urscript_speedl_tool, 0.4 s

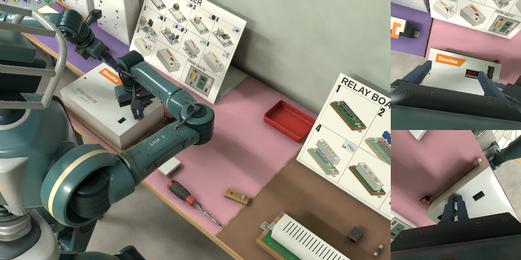R -179 1127 1033, 1 100 0, -93 0 -37, 8. L -288 1031 1180, 30 90 31, 74 -1 -67, 110. Base. Camera 1214, 0 76 65, 100 0 0

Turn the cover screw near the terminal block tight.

speedl(in_tool([0.000, 0.000, 0.000, 0.00, 0.00, 1.88]), a=5) # right
rq_move(255) # right
speedl(in_tool([0.000, 0.000, 0.000, 0.00, 0.00, 0.00]), a=5) # left
rq_move(0) # left
set_base([0.000, 0.000, 0.000])
